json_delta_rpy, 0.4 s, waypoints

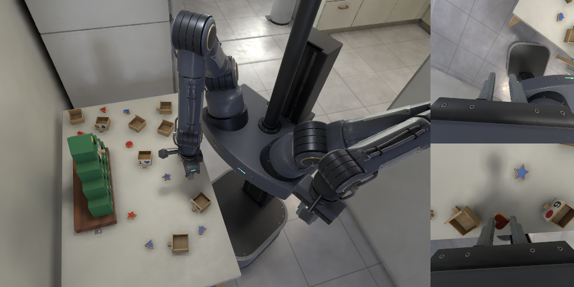R 305 -77 80, 0 -1 -100, -43 -90 0, 28. L 236 324 294, 0 0 -100, 0 -100 0, 25. Base. Camera 661 361 1012, -45 -41 -80, -73 68 7

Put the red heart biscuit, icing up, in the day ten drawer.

{"right": {"position": {"x": 6.4, "y": 27.9, "z": 0.2}, "rotation": {"roll": 0.3, "pitch": 0.1, "yaw": 34.6}, "grip": 0.23}, "left": {"position": {"x": 0.0, "y": -0.1, "z": 0.0}}, "base": {"forward": 0.1, "left": -0.1, "turn_left": 0.0}}
